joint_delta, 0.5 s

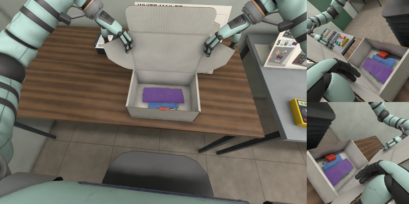R joints 68 50 -34 82 142 -115 -19, 521 -179 243, 0 -2 -100, -19 98 -2, 58, tips 12 4 105, 18 74 106, 4 75 105. L joints 67 51 -34 85 140 -113 -18, 516 177 242, 1 2 -100, 16 99 2, 59, tips 12 -4 104, 18 -74 105, 3 -75 105. Torso joints 242. Base. Head 6 54. Camera 131 7 568, 47 6 -88, 10 -100 -1

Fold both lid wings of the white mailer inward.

R464529517581425590582487t501508500i500496500m500497500 L467529514581423587588499t502499501i500500500m500500500 B500500500
